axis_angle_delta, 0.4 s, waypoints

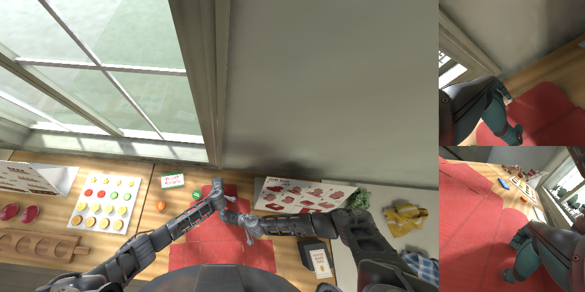R 142 -58 17, 7 -1 -100, 22 98 1, 52, tips 15 13 124, 21 81 125, 4 80 125, -12 81 122. L 306 -1 21, -15 0 -99, -99 -4 15, 42, tips 16 -9 118, 15 -88 122, 7 -44 74, -10 -40 66. Base. Head 0 69. Camera 216 0 964, 36 0 -93, 0 -100 0

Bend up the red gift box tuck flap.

right position: 0.1 -0.7 -1.3; rotation: -0.69 -0.73 -0.04 0.8; gripper: 5.3; thumb: -0.1 -0.1 0.1; index: 0.0 -0.1 0.1; middle: 0.0 0.0 0.0; ring: 0.0 0.0 0.0
left position: -1.1 0.0 0.4; gripper: 4.9; thumb: 0.0 0.6 0.7; index: 0.0 -0.3 0.3; middle: 0.0 0.0 0.0; ring: 0.0 -0.1 0.0
base: 0.0 0.0 0.0
head: 0.0 -0.1
